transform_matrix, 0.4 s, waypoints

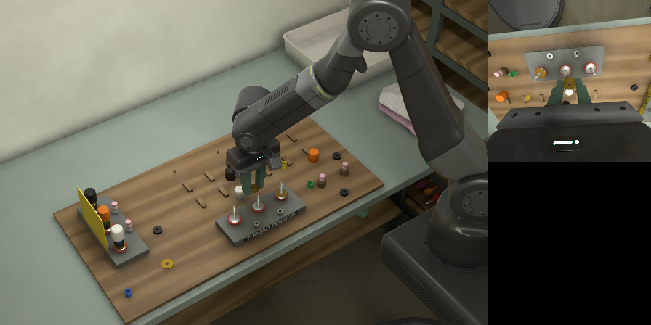R 417 289 891, 0 0 -100, 0 100 0, 24. Base. Camera -524 936 2091, 59 -39 -70, -55 -83 0
matrix: -1.000 -0.004 0.004 0.417 -0.004 1.000 0.001 0.289 -0.004 0.001 -1.000 0.891; gripper: 0.024
base: 0.000 0.000 0.000

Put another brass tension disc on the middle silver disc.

matrix: -1.000 -0.004 0.001 0.410 -0.004 1.000 -0.003 0.279 -0.001 -0.003 -1.000 0.882; gripper: 0.022
